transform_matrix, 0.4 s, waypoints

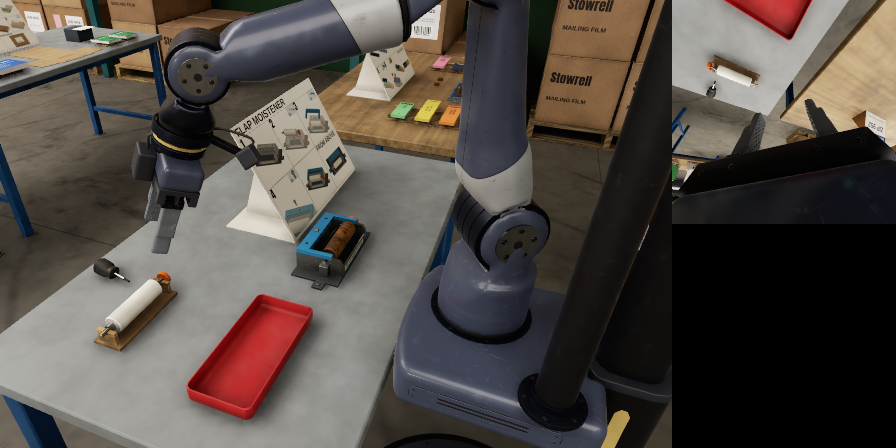R 471 260 323, 32 17 -93, -71 70 -11, 60. Base. Camera 47 678 684, 32 -78 -54, -92 -38 1
matrix: -0.630 -0.706 0.323 0.471 -0.694 0.699 0.175 0.260 -0.349 -0.114 -0.930 0.323; gripper: 0.060
base: 0.000 0.000 0.000

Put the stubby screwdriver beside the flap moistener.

matrix: -0.288 -0.881 0.376 0.549 -0.937 0.341 0.081 0.231 -0.199 -0.329 -0.923 0.279
